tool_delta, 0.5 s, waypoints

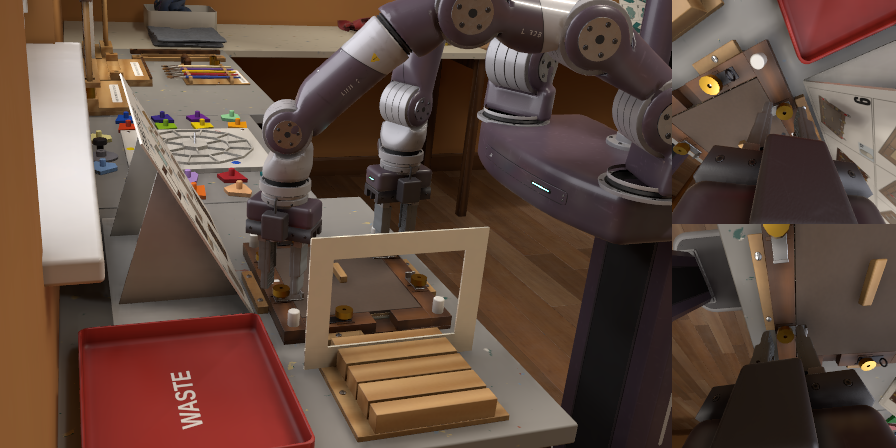R 125 496 1191, 0 100 0, -92 0 -40, 33. L -45 496 1013, 1 100 0, -95 1 30, 33. Base. Camera 549, 2 37 93, 100 -6 0

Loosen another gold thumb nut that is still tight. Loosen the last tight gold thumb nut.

R500501500500500636500 L500501500500499636500 B500500500
